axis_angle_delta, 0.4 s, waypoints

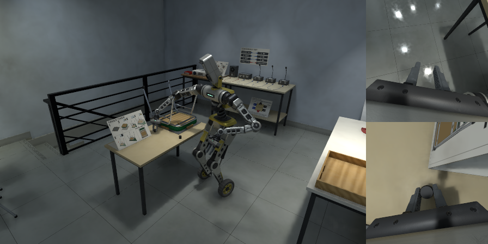R 461 -490 662, 30 22 -93, 61 -79 1, 29. L 329 268 720, 52 -7 -85, -14 -99 0, 34. Base. Camera 1430 1507 1720, -51 -76 -40, -83 56 0

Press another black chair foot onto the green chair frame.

right position: -8.8 -4.6 12.1; rotation: 0.29 -0.70 0.66 14.2; gripper: 0.0
left position: 0.0 0.0 0.0
base: 0.0 0.0 0.0
